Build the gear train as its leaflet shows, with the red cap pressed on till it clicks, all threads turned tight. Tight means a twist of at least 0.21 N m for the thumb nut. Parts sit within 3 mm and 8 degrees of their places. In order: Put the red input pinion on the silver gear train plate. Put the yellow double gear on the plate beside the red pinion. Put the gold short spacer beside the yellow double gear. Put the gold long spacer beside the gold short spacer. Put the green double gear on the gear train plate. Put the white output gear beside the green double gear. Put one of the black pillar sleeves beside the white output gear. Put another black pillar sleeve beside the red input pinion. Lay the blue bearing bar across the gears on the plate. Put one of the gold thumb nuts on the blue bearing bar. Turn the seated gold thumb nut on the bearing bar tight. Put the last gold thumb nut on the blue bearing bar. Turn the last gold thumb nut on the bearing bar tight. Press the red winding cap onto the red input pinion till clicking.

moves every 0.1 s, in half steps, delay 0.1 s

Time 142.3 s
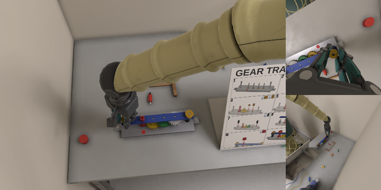C562 R483685327500600498418501558023e567546298

R496498499501590498500e477492471
R496498499502588501500e495498493
R496498499502576501500e500498497
R496498499502544501500
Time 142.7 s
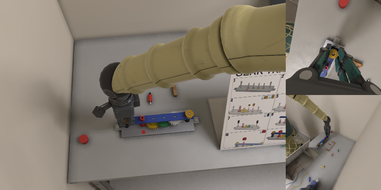C562 R483686327499600499484501599023e562544291

hold
hold
R500500500500500500500
hold
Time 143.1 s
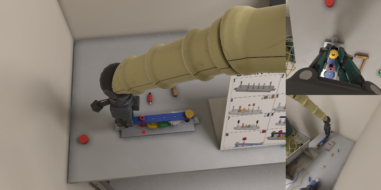C562 R483686327499600500504500600023e561544290

hold
hold
hold
R498500499500498500512
hold
